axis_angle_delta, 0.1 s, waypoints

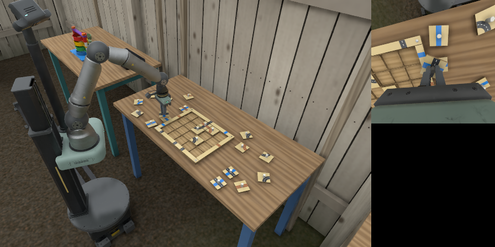R 508 60 863, 0 1 -100, -28 96 1, 10. Base. Camera 285 -1169 1809, 22 74 -64, 96 -28 0

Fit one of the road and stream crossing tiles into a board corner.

position: 0.1 -6.8 -0.5; rotation: -0.01 -0.01 1.00 28.6; gripper: 0.0
base: 0.0 0.0 0.0
